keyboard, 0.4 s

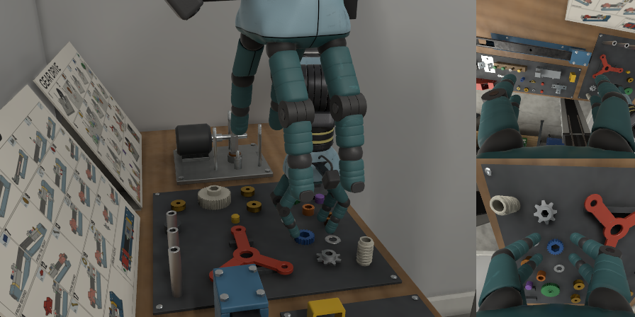R 108 386 641, 0 100 0, -98 0 -20, 42, tips 19 -29 131, 19 29 131, -19 29 131, -19 -29 131. L 37 131 337, 0 100 0, -31 0 95, 112, tips 19 66 131, 19 -66 131, -19 -66 131, -19 66 131. Base. Camera 1286, -1 39 92, 100 2 0

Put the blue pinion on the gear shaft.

R> a5 r4 e16 x1
